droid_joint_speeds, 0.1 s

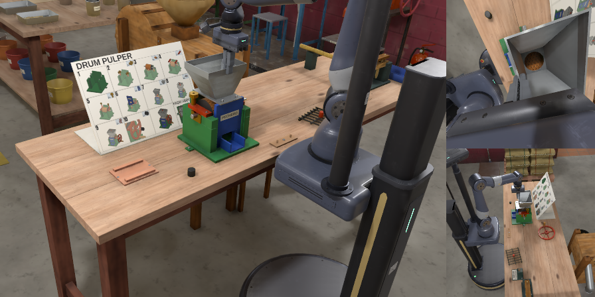R joints -30 11 90 0 78 -59, 374 185 272, 0 1 -100, 100 -2 0, 2. Torso joints 531. Base. Camera -574 1116 775, 61 -60 -51, -67 -74 6

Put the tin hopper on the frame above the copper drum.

[0.03, 0.02, -0.02, 0.04, 0.03, -0.04, 0.82, 0.000, 0.000, 0.000, 0.00]
